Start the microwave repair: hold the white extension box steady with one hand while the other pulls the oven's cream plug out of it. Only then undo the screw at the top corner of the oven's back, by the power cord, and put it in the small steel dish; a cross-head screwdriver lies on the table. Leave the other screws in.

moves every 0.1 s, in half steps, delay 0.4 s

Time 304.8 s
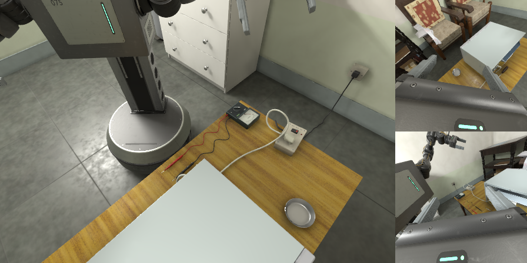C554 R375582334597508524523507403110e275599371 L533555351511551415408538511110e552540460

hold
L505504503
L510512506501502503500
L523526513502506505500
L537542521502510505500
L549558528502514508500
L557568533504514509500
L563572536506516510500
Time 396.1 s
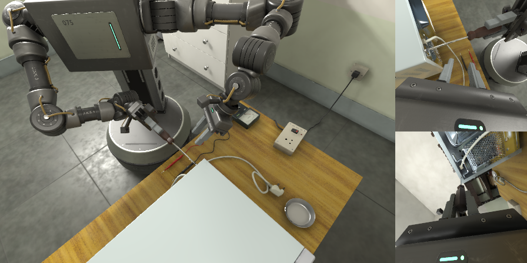C554 R461638345570500429513598513022e359636362 L488637339439577480479508597035e556580409

R504500493467500530500
hold
hold
R506498494496500502500
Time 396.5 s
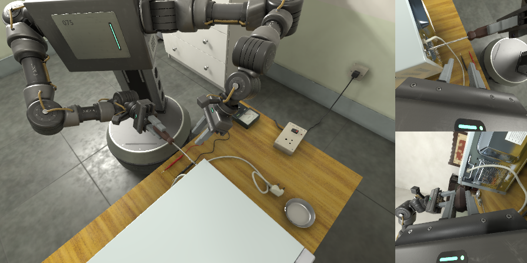C554 R461638345570501429458582461022e363627358 L488637339439577480479508597035e556580409

hold
hold
R496500502500500500500
R494500506503500495500e488526509
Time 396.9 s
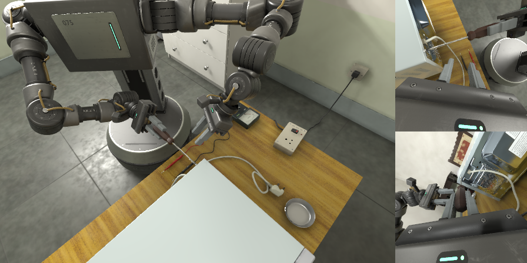C554 R461638345570501429456579457022e364627358 L488637339439577480479508597035e556580409

R495500504528500470500e464576530
R498498503557500440500e449618558
R496498500573500424500e455610567
R497500498575500421500
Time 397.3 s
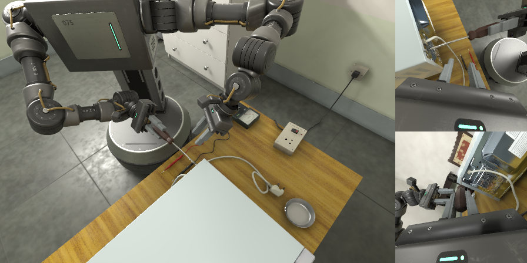C554 R460638345570501429456579458022e363629359 L488637339439577481479508597035e556580409

R498500499576500419500
R500500500577500422500e494540535
R499498502577500422500
R499498502576500423500
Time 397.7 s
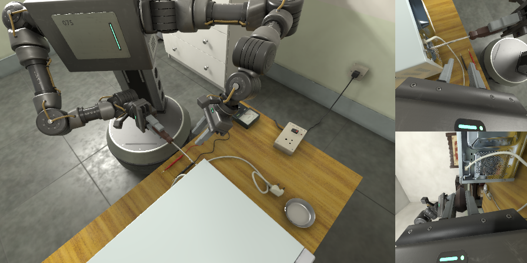C554 R460638345570500428495600495022e356646368 L488637339439577480479508597035e556580409

R497500501574500422500e498534540
R498500499574500422500
R500500500575500421500
R500500500577500422500e504530546
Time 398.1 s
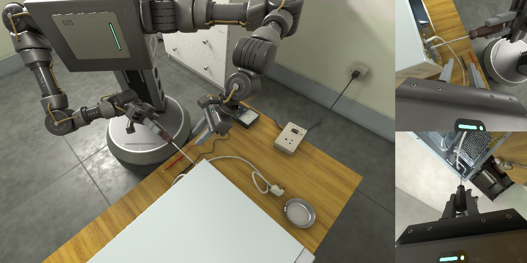C554 R460638345569499428548575545022e354656376 L488637339439577481479508597035e556580409

R499500502577500422500
R500500500577498422500
R500500500574500422500e504516525
R498498499574500422500e502502504
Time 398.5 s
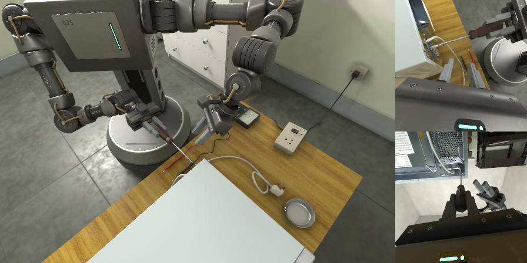C554 R460638345568499427573506568022e355663386 L488637339439577481479508597035e556580409

R500498500574500422500e501496494
R499498502577500422500e501500498
R499500502577500422500e502500501
R500500500577500422500e499498497
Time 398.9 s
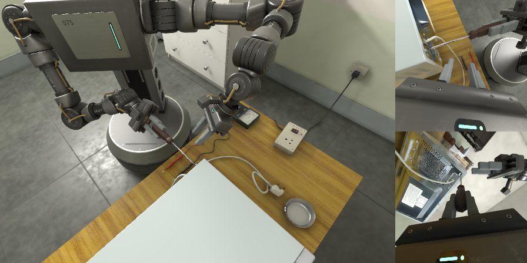C554 R460638345568500427554433550022e356668395 L488637339439577480479508597035e556580409

R500500500575500421500e498500499
R500500500575500421500e499502502
R500500500577500422500e500502504
R500498500571500428500e499502502
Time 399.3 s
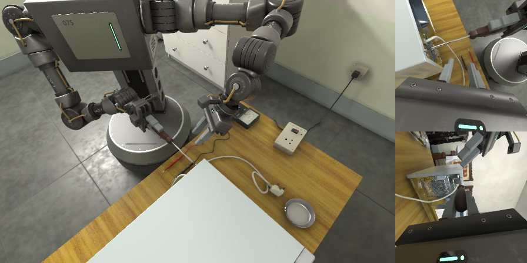C554 R460638345568501427496400495022e356668394 L488637339439577480479508597035e556580409

R499498502545500454500
R500500500517500482500
R500500500
hold
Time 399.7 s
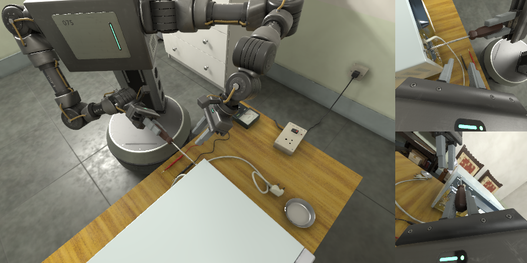C554 R460638345569501427446433448022e356668395 L488637339439577480479508597035e556580409

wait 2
R501498498
R502498497
R505500496
R504500498
R502500497e500494491
